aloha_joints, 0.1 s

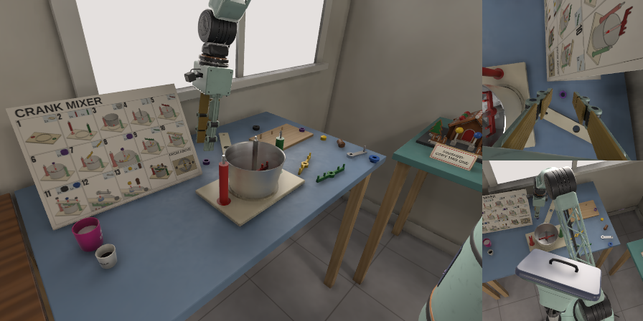R joints -23 47 98 16 34 -84, 764 375 94, -3 15 -99, 100 7 -2, 57. Torso joints 150. Base. Camera -10 607 488, 78 -37 -51, -41 -91 3
[-0.409, 0.821, 1.715, 0.280, 0.590, -1.460, 0.32, 0.150, 0.000, 0.000, 0.000]

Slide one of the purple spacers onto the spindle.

[-0.406, 0.831, 1.738, 0.322, 0.533, -1.497, 0.32, 0.151, 0.000, 0.000, 0.000]
